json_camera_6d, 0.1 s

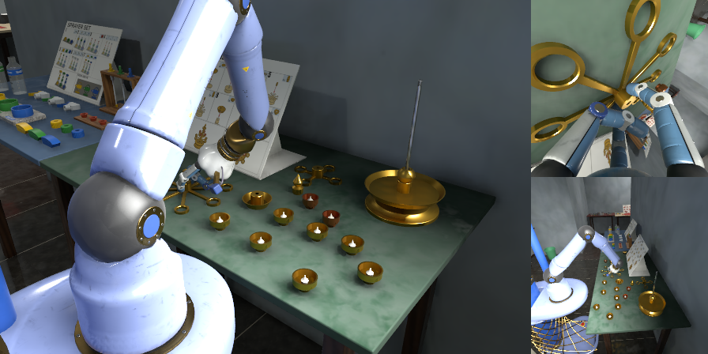R -180 21 1055, -64 53 55, -67 -74 -7, 31, tips 0 28 103, 19 9 150, -20 9 150. Base. Camera 500, 0 -90 -44
{"arm": {"position": [-0.180, 0.021, 1.055], "rotation": [-0.373, 0.416, -0.830, -0.670, -0.739, -0.070], "gripper": 0.031, "thumb": [0.000, 0.028, 0.103], "index": [0.019, 0.009, 0.150], "middle": [-0.020, 0.009, 0.150]}, "base": [0.000, 0.000, 0.000]}

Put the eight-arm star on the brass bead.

{"arm": {"position": [-0.179, 0.023, 1.056], "rotation": [-0.374, 0.418, -0.828, -0.674, -0.736, -0.067], "gripper": 0.017, "thumb": [0.000, 0.028, 0.103], "index": [0.003, 0.002, 0.143], "middle": [-0.003, 0.003, 0.144]}, "base": [0.000, 0.000, 0.000]}
